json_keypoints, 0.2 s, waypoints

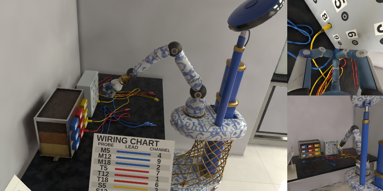R 678 -156 81, 70 -15 -70, 18 -91 37, 9, tips 0 -15 132, 8 5 130, -10 8 132. Base. Camera 710 1411 990, -17 -85 -50, -99 15 7
{"arm": {"points": [593.5, -137.9, 164.7, 675.0, -142.3, 75.6, 680.2, -168.8, 86.3], "thumb": [0.0, -14.7, 132.4], "index": [8.3, 4.8, 129.9], "middle": [-10.2, 8.3, 132.3]}, "base": [0.0, 0.0, 0.000]}

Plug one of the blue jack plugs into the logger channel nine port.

{"arm": {"points": [605.3, -142.6, 139.4, 687.7, -151.1, 52.0, 691.2, -169.3, 59.4], "thumb": [0.0, -11.5, 130.4], "index": [8.7, 4.8, 129.2], "middle": [-8.0, 4.7, 129.0]}, "base": [0.5, 0.0, -0.001]}
